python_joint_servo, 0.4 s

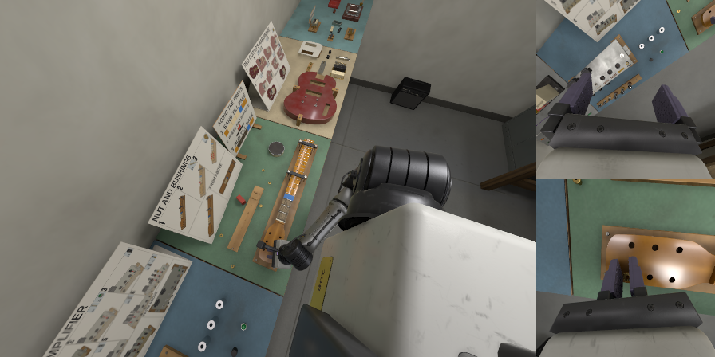R joints -14 32 -62 118 -22 -66 -123, 181 -97 72, 45 12 -88, 26 -97 0, 14. L joints 38 113 -31 144 -74 63 -9, 293 376 534, 25 -16 -95, -74 -67 -8, 94. Torso joints 694. Base. Head -69 66. Camera 182 -56 890, 15 -39 -91, -93 -36 0
right.servo_j([-0.248, 0.560, -1.079, 2.053, -0.385, -1.160, -2.140])
right.gripper.move(0.014)
left.servo_j([0.656, 1.975, -0.540, 2.511, -1.295, 1.101, -0.150])
left.gripper.move(0.094)
torso.move(0.694)
base.move(0.000, 0.000, 0.000)
head.move(-1.199, 1.144)

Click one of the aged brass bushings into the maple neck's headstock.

right.servo_j([-0.247, 0.558, -1.080, 2.040, -0.387, -1.150, -2.136])
right.gripper.move(0.029)
head.move(-1.197, 1.144)
